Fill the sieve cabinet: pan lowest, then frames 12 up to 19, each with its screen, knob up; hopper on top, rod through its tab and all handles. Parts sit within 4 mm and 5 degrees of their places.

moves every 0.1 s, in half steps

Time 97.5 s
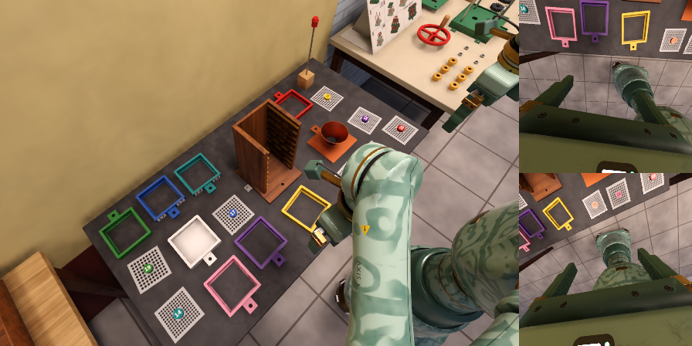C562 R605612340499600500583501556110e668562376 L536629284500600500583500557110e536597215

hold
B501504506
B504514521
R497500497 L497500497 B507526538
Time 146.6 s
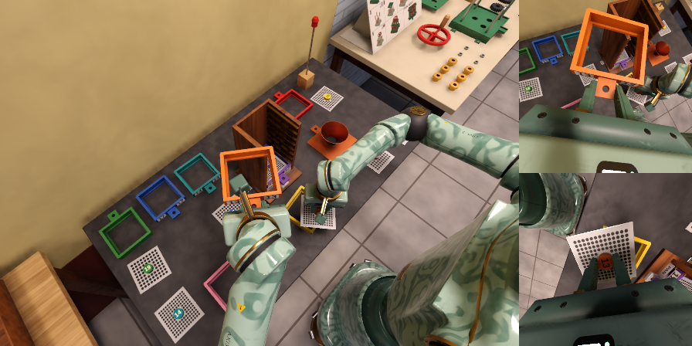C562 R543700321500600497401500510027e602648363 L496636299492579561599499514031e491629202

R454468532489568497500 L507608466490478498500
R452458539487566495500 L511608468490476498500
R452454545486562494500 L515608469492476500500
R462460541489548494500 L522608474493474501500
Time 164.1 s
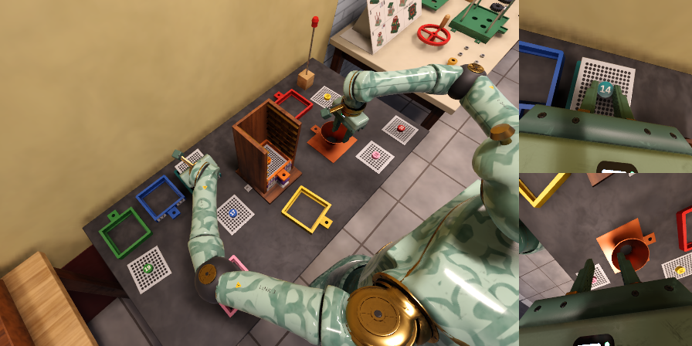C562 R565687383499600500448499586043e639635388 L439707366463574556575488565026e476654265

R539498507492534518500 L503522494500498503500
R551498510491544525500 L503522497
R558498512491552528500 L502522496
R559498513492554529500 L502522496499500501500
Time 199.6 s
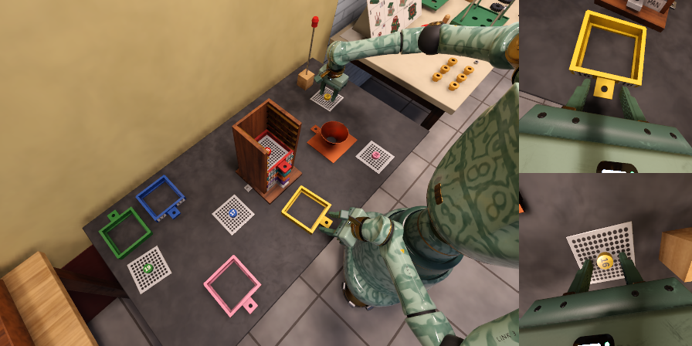C562 R570722459500600500426500567049e636642442 L552721318448577538559500581054e597666228

hold
hold
R500498500500500500465 L501498499500500500462
hold
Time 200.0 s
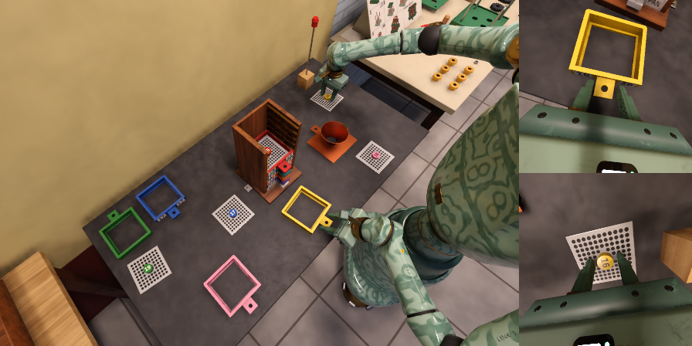C562 R570722459500600500426500567028e636642442 L552721318448577538559500581031e597666228

hold
hold
R500496500 L500496500
R500478500 L500478500
R502454496 L497452500e486488491
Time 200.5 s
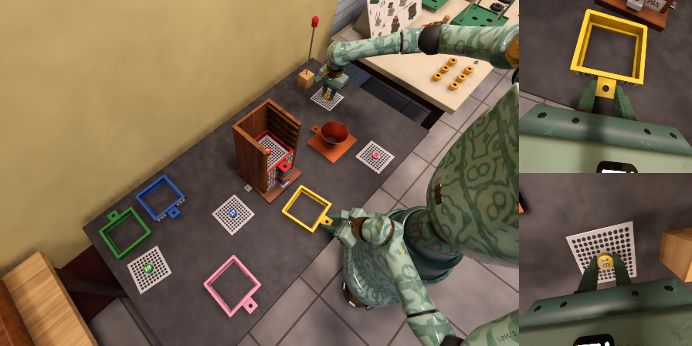C562 R570721459500600500426500567027e637641443 L552720318448577538559500581031e597666228

R501434475 L494424497500502500500e478478485
R497426450500502497500 L489404494499504501500e472472482
R495432425499502496500 L482394495500508503500e464466482
R493440408496504496500 L475392496501512501500
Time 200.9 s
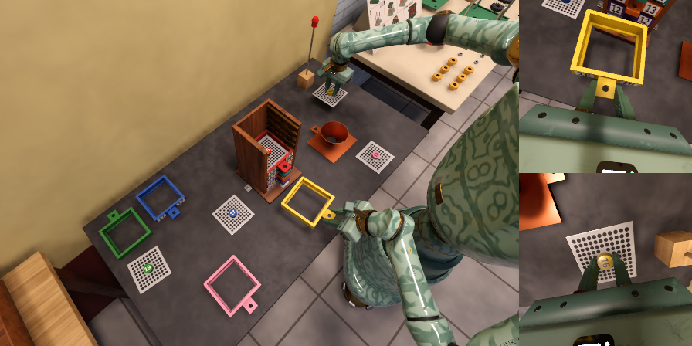C562 R570706449500600501427500568027e640635447 L550700317449576539562501579031e591660224

R492446401 L466396505501516501500
R491448399496502498500 L459404511503518500500
R489450401496502498500 L461426514501514499500
R486450398494504500500 L471452513499510499500
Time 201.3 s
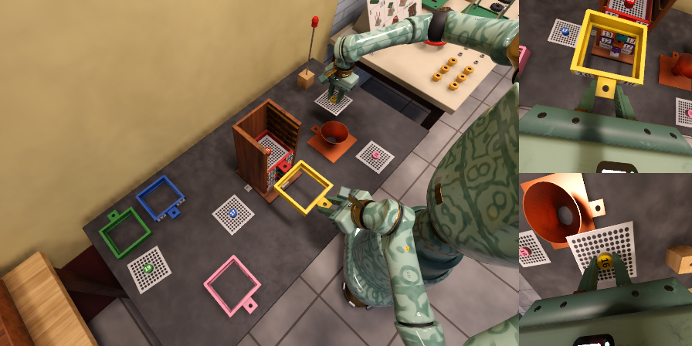C562 R568695428502600499428502570027e637633447 L542681319454576546571500571031e581651224

R485452396494502500500 L486476508
R484452398493502501500 L494490503
R481454397493502501500
R476456399493502501500
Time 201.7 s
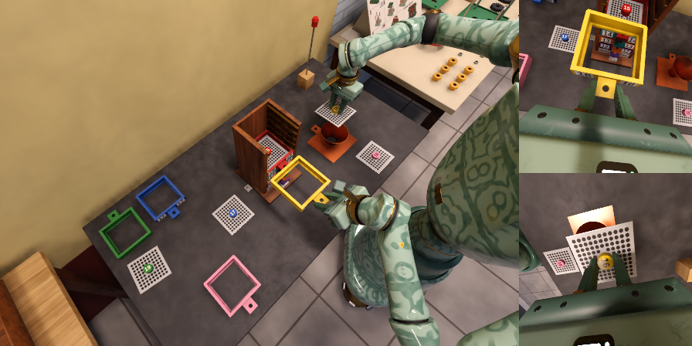C562 R565686409501600495430504571027e628633444 L540678320456577546572500569031e578649225

R474458399494502503500
R471460399494502503500
R466462400494500503500
R464466400493500501500e430502448
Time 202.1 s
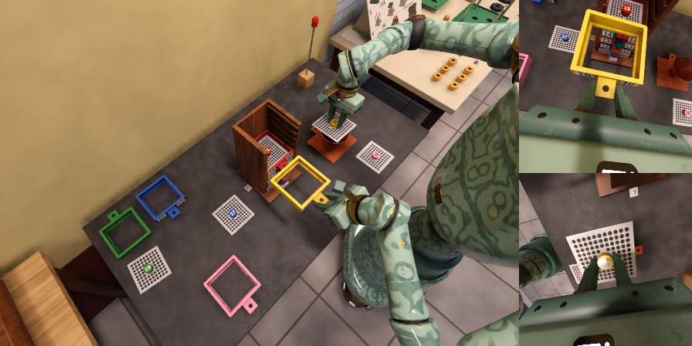C562 R559678388499600491431506572027e613633436 L540678320455577546572500569031e578649225

R459468401493500501500e428502441
R455470402e430496437
R451472404496502501500e432492430
R448476406494502503500
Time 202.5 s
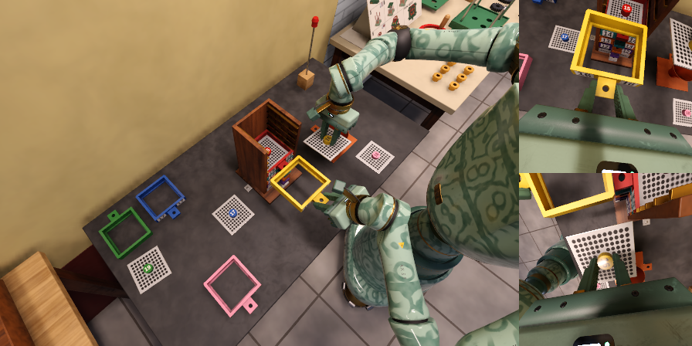C562 R548671364499599487431509572027e598632422 L540678320455577546572500569031e578649225

R444480408
R439482409496500501500
R436484412497500500500
R438488419497500500500 L501498499503500500500
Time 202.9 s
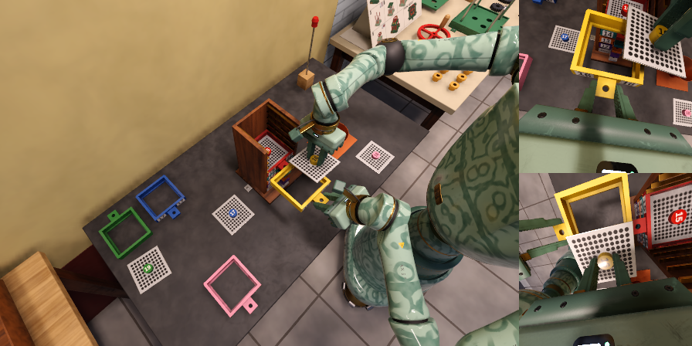C562 R535667345499599484431511572027e586628403 L540678320455577546572500569031e578649225

R450490438
R463492458
R481496480499500501500
hold
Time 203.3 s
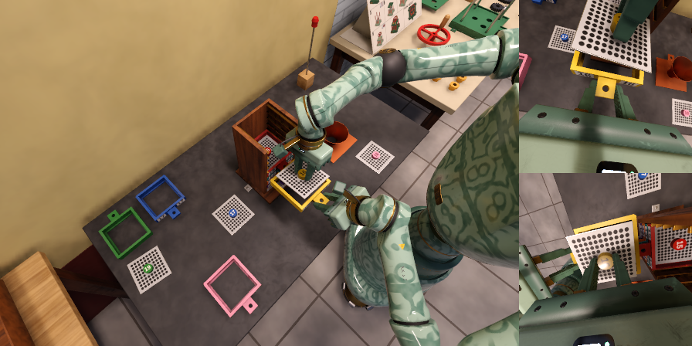C562 R527665334500599483431512571027e581625390 L540678320455576547572499569031e579649224

hold
hold
hold
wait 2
R501512501
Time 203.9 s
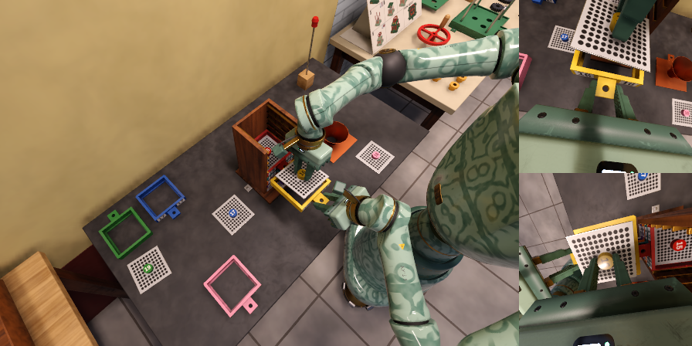C562 R527665334500599483431512571027e581625390 L540678320456576547572499569031e579649224

R500524503
R500528503
R501526501
R501522501
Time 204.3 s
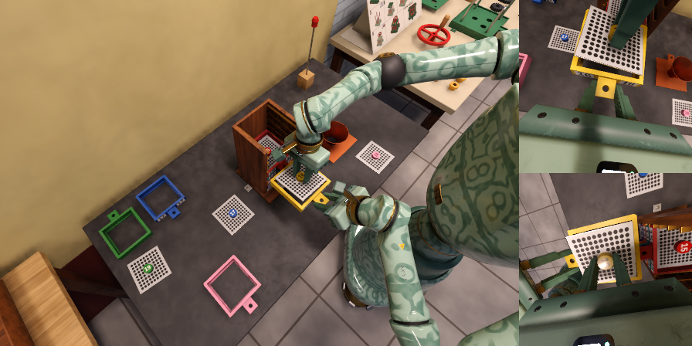C562 R527670335500599483431512571027e582628390 L540678320456576547572499569031e579649224

R501522504503500500500
R501520501511500500500
R500518500518500499500
R500514497523500501500
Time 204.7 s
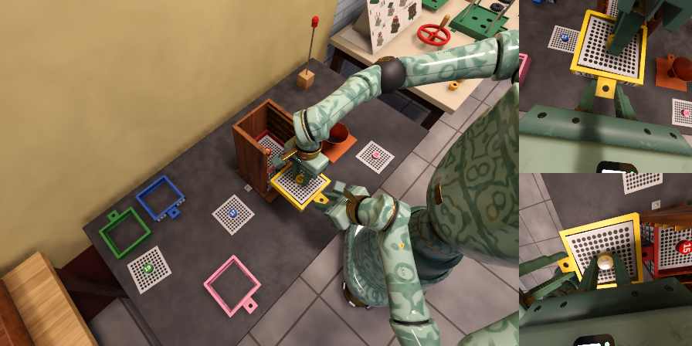C562 R527676335500600490431507572027e582629387 L540678320455576547572500569031e579649224

R501514499521500499500
R500508500514500500500
R500502500506500500516
hold
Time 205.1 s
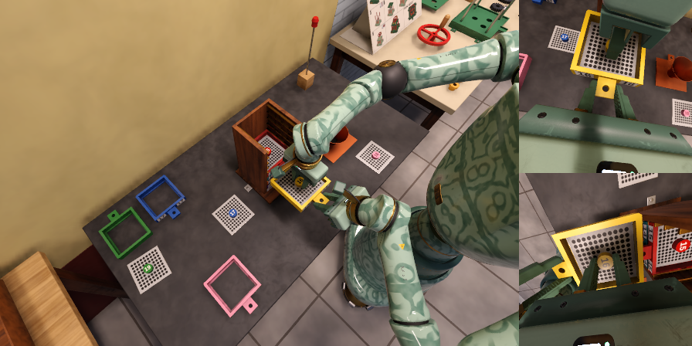C562 R527678335500600501431499572031e581628382 L540678320455576547572499569031e579649224

hold
R501498499 L501498501
R501496499
R501480499
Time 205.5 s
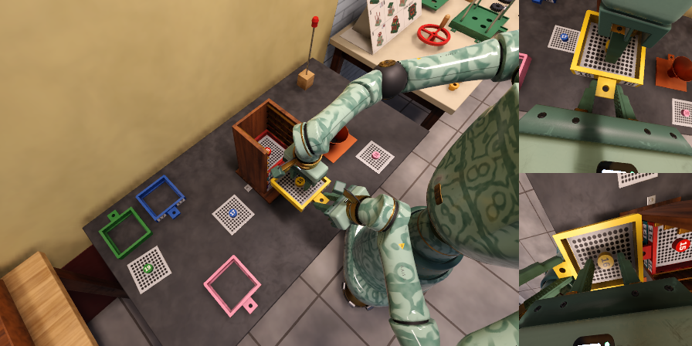C562 R527678335500600501431499573043e581627382 L540678320456576547572499569031e578649225

R501464499e497488503
R501458501e496486501
R501462501e496482501
R500476500
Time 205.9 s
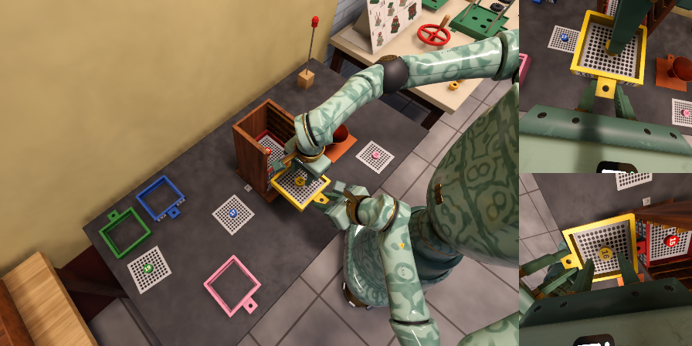C562 R527669335500600501431499572043e580624383 L540678320456576547572499569031e579649225

R501492499
hold
hold
R515496513 L502508520500500503500
R530496526 L503516538
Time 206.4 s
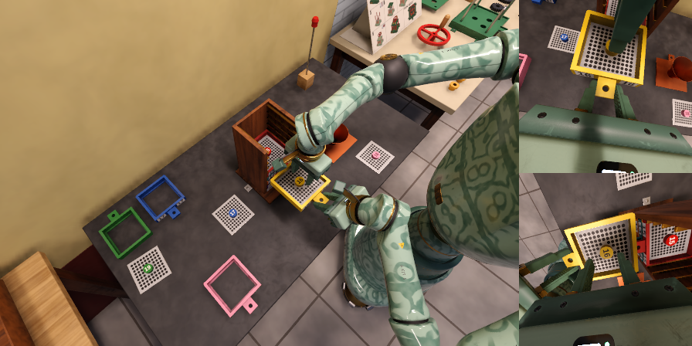C562 R528669335500600501431499572043e580624385 L540679321455576547572500569031e578650226

R547496547 L506518544500498503500
R562494560 L504514537
R571492567 L498506527
R574492568 L492500518
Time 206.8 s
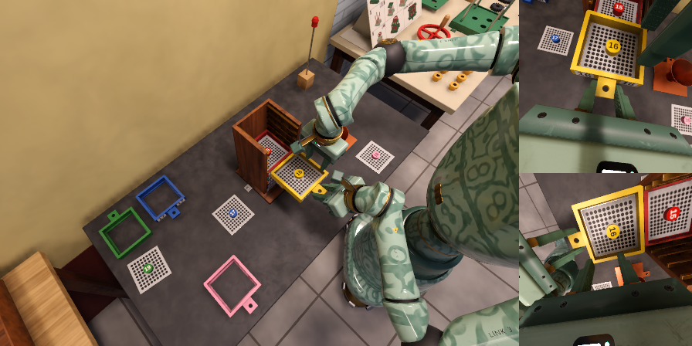C562 R540667347499600501431499572043e584625402 L540682329454576546571501570031e578654234

R571492565 L490498515
R567494560 L488500514
R554494548e534500556 L488498514
R537496534 L485498514
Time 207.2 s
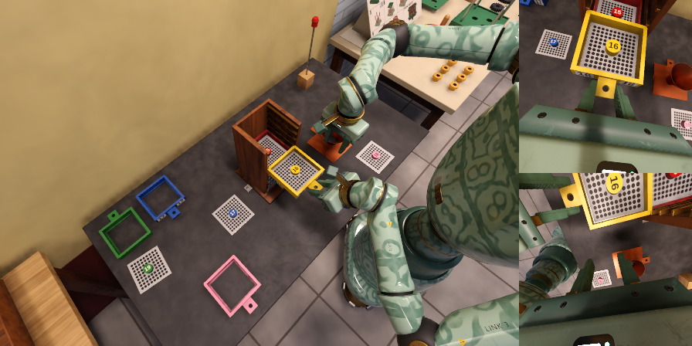C562 R553666359499600501431499572043e592624419 L538682333454576546571501570031e576654237

R519498518500500497500 L484498515
L481498518
L478498523
L472498529
